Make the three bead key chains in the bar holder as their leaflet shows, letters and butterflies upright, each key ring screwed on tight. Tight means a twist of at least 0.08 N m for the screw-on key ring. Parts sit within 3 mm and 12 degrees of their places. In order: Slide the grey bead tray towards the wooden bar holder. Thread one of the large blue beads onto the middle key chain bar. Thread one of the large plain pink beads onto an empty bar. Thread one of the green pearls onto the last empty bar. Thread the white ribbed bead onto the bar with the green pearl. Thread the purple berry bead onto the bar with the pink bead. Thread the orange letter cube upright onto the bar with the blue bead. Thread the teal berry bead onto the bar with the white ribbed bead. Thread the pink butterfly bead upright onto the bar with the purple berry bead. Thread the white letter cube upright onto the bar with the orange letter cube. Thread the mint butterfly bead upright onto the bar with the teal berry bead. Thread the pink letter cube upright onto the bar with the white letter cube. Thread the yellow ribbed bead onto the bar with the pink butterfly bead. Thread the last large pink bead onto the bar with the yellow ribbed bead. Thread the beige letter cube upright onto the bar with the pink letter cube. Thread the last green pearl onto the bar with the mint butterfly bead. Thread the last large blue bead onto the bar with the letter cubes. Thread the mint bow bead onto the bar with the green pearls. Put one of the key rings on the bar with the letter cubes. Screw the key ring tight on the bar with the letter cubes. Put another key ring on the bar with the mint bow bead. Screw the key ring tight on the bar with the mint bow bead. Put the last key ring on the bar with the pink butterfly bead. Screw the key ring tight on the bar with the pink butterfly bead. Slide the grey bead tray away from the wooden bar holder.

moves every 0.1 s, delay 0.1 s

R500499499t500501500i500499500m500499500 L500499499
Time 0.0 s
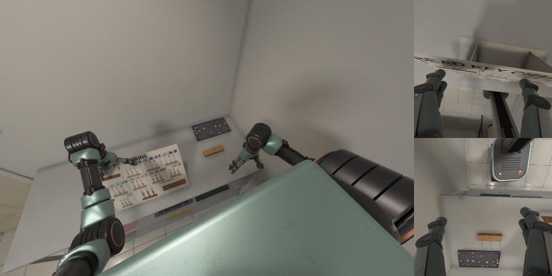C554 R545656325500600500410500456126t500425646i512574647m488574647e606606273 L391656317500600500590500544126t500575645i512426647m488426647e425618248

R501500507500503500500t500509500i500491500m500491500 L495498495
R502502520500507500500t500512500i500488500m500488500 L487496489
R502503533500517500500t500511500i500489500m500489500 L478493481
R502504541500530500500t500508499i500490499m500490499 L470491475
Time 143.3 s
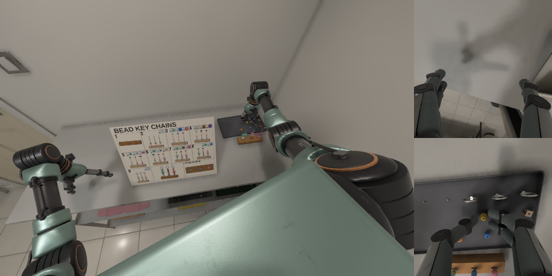C554 R565662402500600500599500516016t500483646i512517647m488516647e569598323 L371650301500600500590500544126t500575645i512426647m488426647e406616233

hold
hold
hold
Rt500506500i500495500m500495500
hold
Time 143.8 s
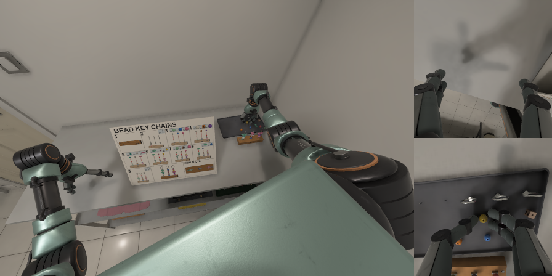C554 R565664402500600500599500516016t500483646i512517647m488516647e568598323 L371650301500600500590500544126t500575645i512426647m488426647e406616233

Rt500506500i500495500m500495500
Rt500506500i500495500m500495500
Rt500502499i500499500m500499500
R500499499t500503498i500498499m500498499
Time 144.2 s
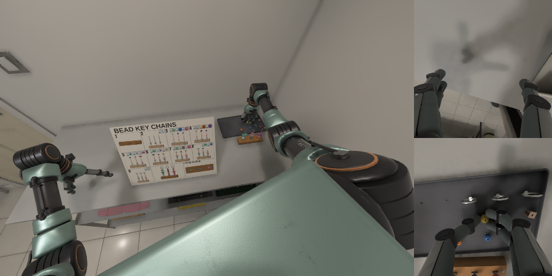C554 R565664402500600500599500516007t500488647i512513647m488512647e568598323 L371650301500600500590500544126t500575645i512426647m488426647e406616233

R500494499
R500485499
R501483498m500499499
R501490498
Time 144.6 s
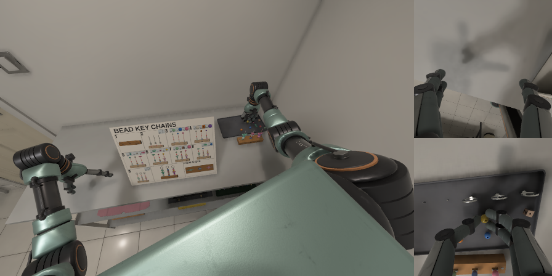C554 R565661402500600500599500516007t500488646i512513647m488512647e569598323 L371650301500600500590500544126t500575645i512426647m488426647e406616233

hold
hold
R503489489500497500500
R508478478500493500500
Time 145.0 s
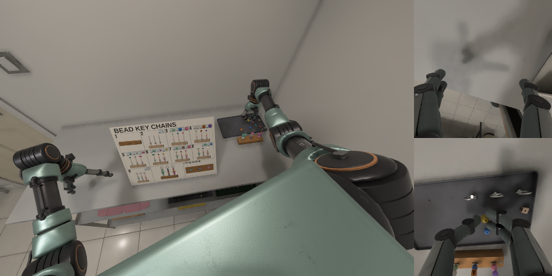C554 R565659402500600500599500516007t500488646i512513647m488512646e570598323 L371650301500600500590500544126t500575645i512426647m488426647e406616233

R512470468500486500500
R514465461500480501500
R515463457500477501500
R516463456500476500500
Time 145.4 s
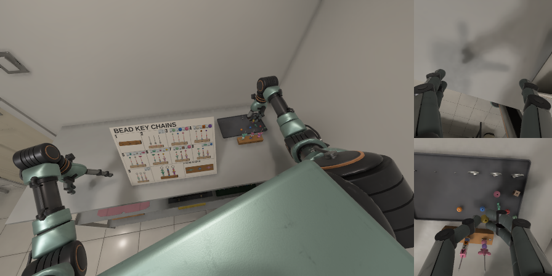C554 R569647390500600501594500535007t500488646i512513647m488512646e587600313 L371650301500600500590500544126t500575645i512426647m488426647e406616233

R514471460499480500500
R511480465499486501500
R507492475499492501500
R504504485499496501500
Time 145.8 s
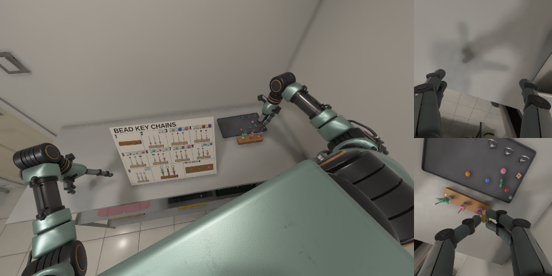C554 R575636374501600501580499560007t500488646i512513647m488512646e611582302 L371650301500600500590500544126t500575645i512426647m488426647e406616234

R501507494499499501500
R500503498
hold
hold
